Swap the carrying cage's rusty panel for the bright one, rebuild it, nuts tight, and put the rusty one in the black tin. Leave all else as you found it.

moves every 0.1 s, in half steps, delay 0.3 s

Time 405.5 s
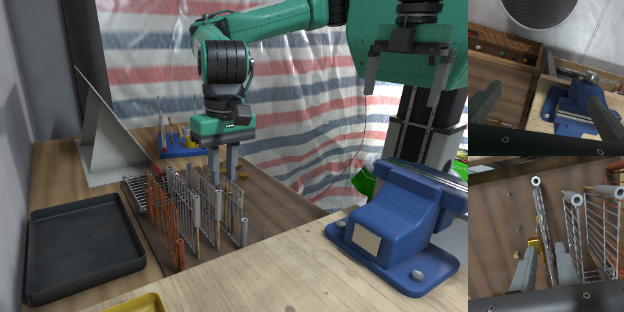C523 R496565376500600500414500449024e485502468 L578526390500600500559500420110e614482305

hold
R501496502500500500476
hold
hold
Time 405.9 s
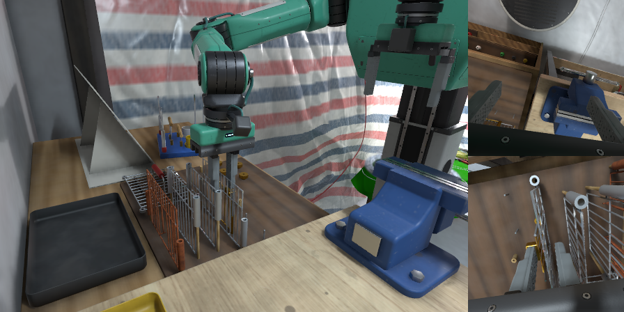C523 R495569376500600500414500449024e485504469 L578526390500600500559500420110e614482305

hold
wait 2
R503470501
R503438501
R503414503
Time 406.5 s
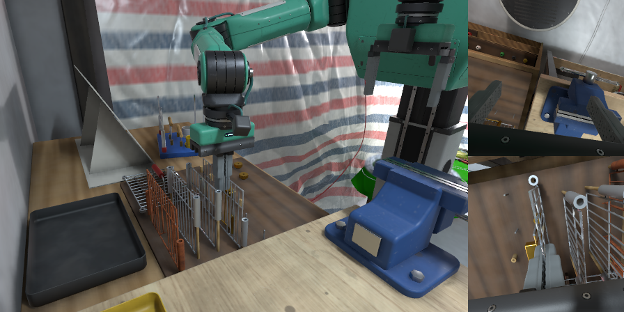C523 R495568376500600500414500449002e485503468 L578526390500600500559500420110e614482305

R502404506
R497404516
R494416532500502500500
R490428556500504500500
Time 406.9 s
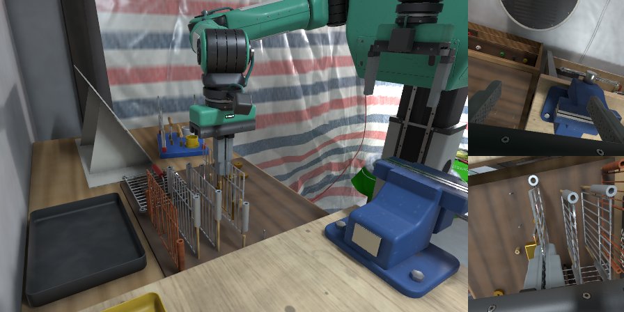C523 R496558376500600500414500449002e484498469 L578526390500600500559500420110e614482305

R487440577500504500500
R483454591500506500500
R481466598502506499500
R482472600502506499500
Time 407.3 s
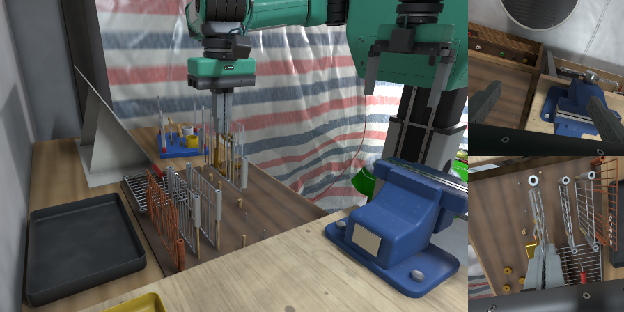C523 R494539383500600500413499450002e480490475 L578526389500600501559501420110e614482305

R481476602502506499500
R481478602502506499500
R481478602502506499500
R483478601500506500500
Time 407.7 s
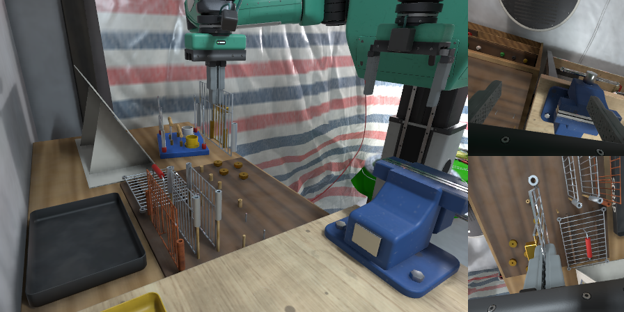C523 R490531403499600499411499454002e477486495 L578526390500600500559500420110e614482305

R483480601500506500500
R482480600502506499500
R482478600502506499500
R482478600502506499500
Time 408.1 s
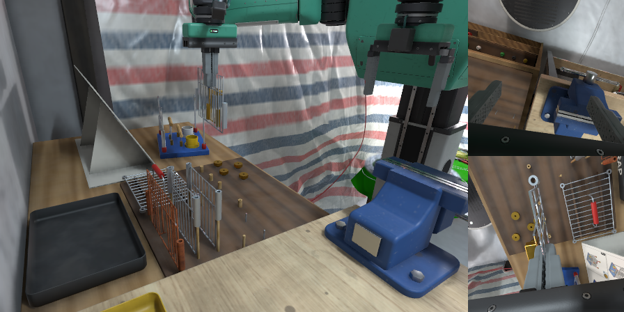C523 R486526426499600500409499458002e479484518 L578526390500600501559500420110e614482305

R482478600500506500500
R481478598501506502500
R481478598503506501500
R483478597502506499500
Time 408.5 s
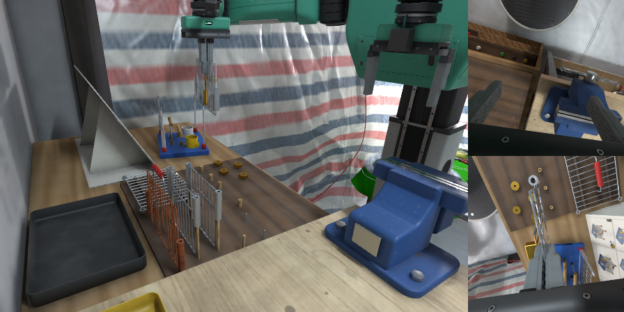C523 R481522448500600500407500462002e486481540 L578526390500600500559500420110e614482305

R484478599500506500500
R483478597501506502500
R483480597503506501500
R484490593502506499500
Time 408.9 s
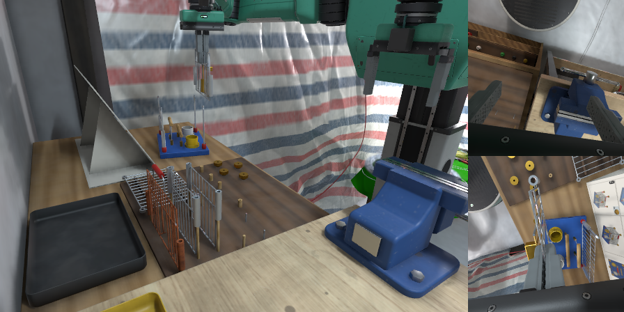C523 R477518470499600500406500467002e498478559 L578526390500600500559500420110e614482305

R484502586
R489518565500504500500
R495532540
R498542518
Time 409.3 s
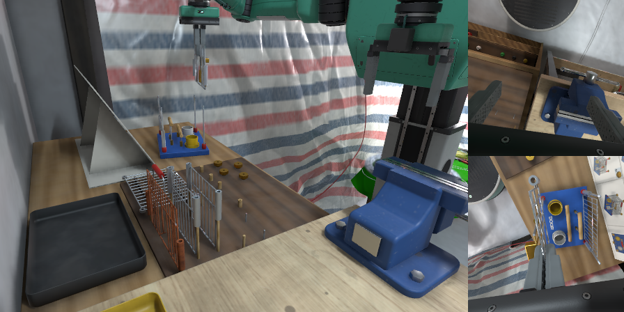C523 R473515491499600501404499471002e512475574 L578526390500600500559500420110e614482305

R501542504
R504522499
R504506501
hold
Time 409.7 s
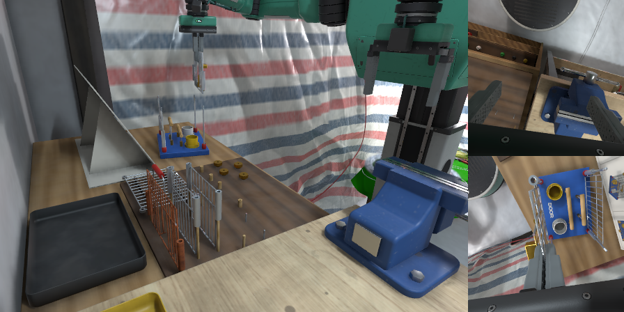C523 R470522501499600501404500472002e520473580 L578526390500600500559500420110e614482304

hold
hold
hold
R503496497
